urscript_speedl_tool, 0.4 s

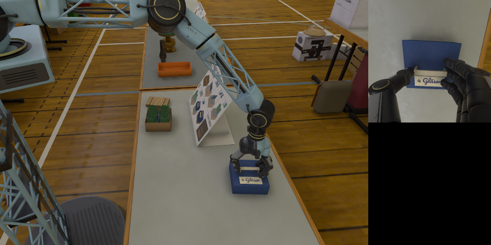R 260 811 722, 0 100 0, 100 0 -3, 74, tips 0 -48 176, 30 40 178, 0 50 178, -30 41 177. Base. Camera 893, -1 62 79, 100 1 0

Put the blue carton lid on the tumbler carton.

speedl(in_tool([0.000, 0.000, 0.001, 0.00, 0.00, 0.00]), a=5)
rq_move(160)
set_thumb([0.000, 0.005, 0.001])
set_index([0.000, -0.015, -0.002])
set_middle([0.000, -0.017, -0.003])
set_ring([0.000, -0.015, -0.002])
set_base([0.000, 0.000, 0.000])
